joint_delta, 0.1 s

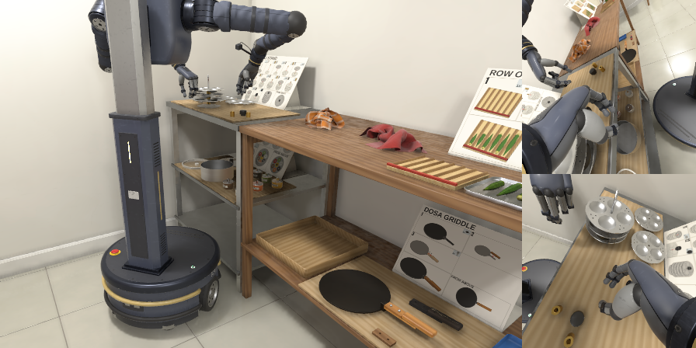R joints 76 76 -95 119 94 -54 1, 381 -261 960, -38 2 -93, 69 67 -27, 32, tips 15 23 124, 24 71 125, 7 71 125, -10 41 66, -21 39 59. L joints 45 33 -68 120 73 -69 -29, 328 0 937, 0 0 -100, 23 97 0, 21, tips 15 -28 124, 24 -65 126, 7 -65 126, -9 -40 66, -21 -39 60. Torso joints 773. Base. Camera -1332 -841 1168, 91 26 -33, 28 -96 2

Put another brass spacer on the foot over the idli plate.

R435552495517624545237501t500500500i500501499r500501499l500500500 L501500500500500499500501t500500500i499500500m500500500l500500500 B500500500
